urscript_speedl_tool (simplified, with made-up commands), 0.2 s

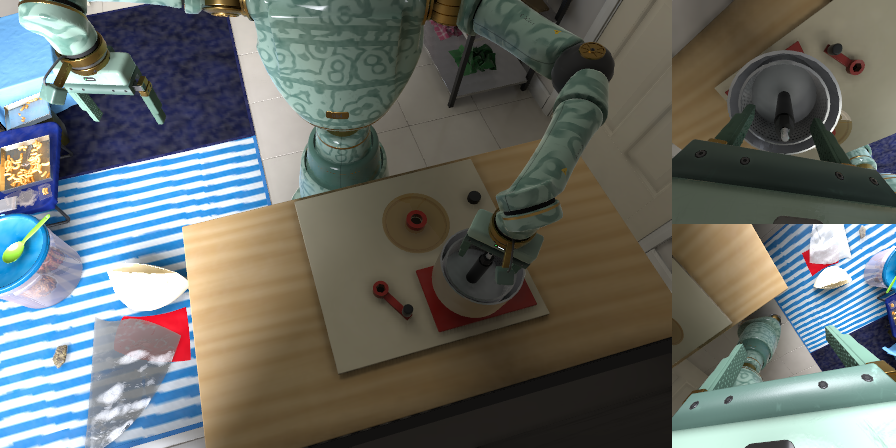R -395 565 517, 0 100 0, -100 0 8, 110. L 261 737 295, -1 100 0, -87 0 50, 78. Base. Camera 940, -3 89 45, 100 3 0

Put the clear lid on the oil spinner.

right: speedl(in_tool([0.000, 0.000, 0.000, 0.00, 0.00, 0.00]), a=5)
right: rq_move(0)
left: speedl(in_tool([-0.010, 0.004, -0.117, 0.00, 0.00, 0.00]), a=5)
left: rq_move(75)
set_base([0.000, 0.000, 0.00])
